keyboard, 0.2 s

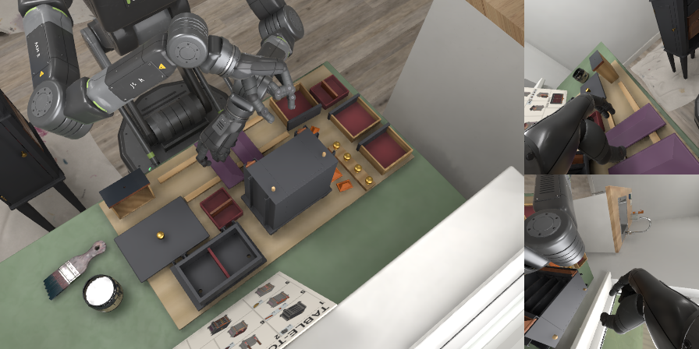R 41 760 500, 42 71 -56, 80 0 60, 21, tips 15 22 124, 15 72 125, 6 43 74, -10 40 65, -21 39 59. L -97 1031 552, 4 100 -5, 80 0 60, 63, tips 15 -8 124, 24 -86 126, 6 -86 125, -10 -40 65, -22 -39 60. Base. Camera 1887, 1 90 43, 100 -1 0

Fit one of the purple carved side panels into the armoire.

R> ring 0 0 1 little 0 0 1 L> a4 f6 i2 j2
